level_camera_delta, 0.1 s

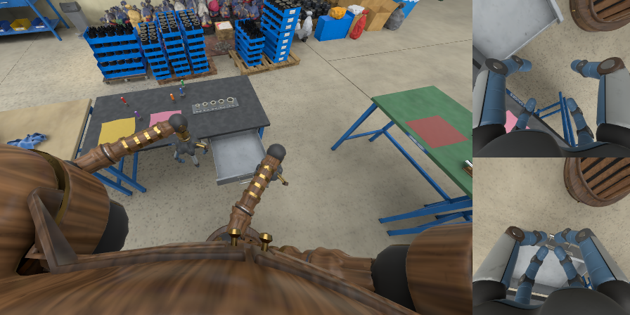R 175 860 363, 0 100 1, -99 0 16, 28, tips 0 -25 177, 22 0 177, 0 22 177, -22 0 177. L -249 796 474, 0 100 1, 45 0 -89, 110, tips 0 65 179, 64 0 179, 0 -65 179, -65 0 179. Base. Camera 1744, 0 86 51, 100 0 0

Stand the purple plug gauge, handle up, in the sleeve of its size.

R501503501501501500508t500498502i506500503m500506503r494500503 L500500500500500500501t500500500i500500500m500500500r500500500
